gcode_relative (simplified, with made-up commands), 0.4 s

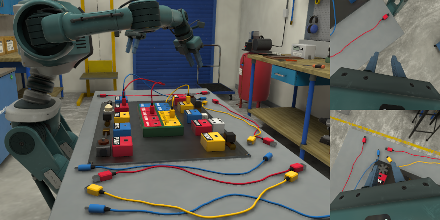R 577 7 181, 43 31 -84, 57 -82 -1, 36. L 325 380 204, -30 -25 -92, -66 75 1, 36. Base. Camera 274 -1201 336, 14 95 -27, 99 -14 0

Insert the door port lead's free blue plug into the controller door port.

T1 G91 G1 X34.5 Y60.3 Z-52.5 A4.2 B-6.1 C-15.2 S36.0
T2 G91 G1 X2.6 Y15.9 Z-3.2 A-1.8 B1.9 C-2.0 S36.4
